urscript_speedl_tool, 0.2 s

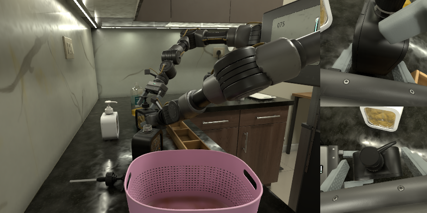R -73 201 834, -53 75 -39, -61 -1 80, 102. L -57 285 809, -49 44 75, 83 0 55, 64. Camera 331, -1 25 97, 100 3 0

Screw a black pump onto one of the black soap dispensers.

speedl(in_tool([0.001, -0.006, 0.006, 0.39, -0.50, -0.93]), a=5) # right
rq_move(18) # right
speedl(in_tool([0.000, 0.000, 0.000, 0.00, 0.00, 0.00]), a=5) # left
rq_move(131) # left
